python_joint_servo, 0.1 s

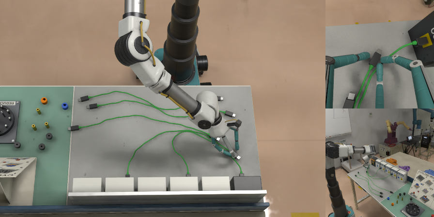R joints 79 11 -122 69 -113 22 -54, 628 115 26, 41 41 -82, 70 -71 0, 20, tips 0 -31 200, 8 4 200, -8 4 200. Torso joints 495. Base. Camera 1171 -298 1753, -40 8 -91, 11 99 4
arm.servo_j([1.380, 0.198, -2.134, 1.197, -1.966, 0.377, -0.949])
arm.gripper.move(0.020)
arm.move_thumb(0.000, -0.031, 0.200)
arm.move_index(0.008, 0.004, 0.200)
arm.move_middle(-0.008, 0.004, 0.200)
torso.move(0.495)
base.move(0.000, 0.000, 0.000)

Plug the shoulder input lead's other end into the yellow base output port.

arm.servo_j([1.359, 0.177, -2.151, 1.161, -1.976, 0.357, -0.941])
arm.move_index(0.008, 0.004, 0.199)
arm.move_middle(-0.008, 0.004, 0.199)
torso.move(0.496)
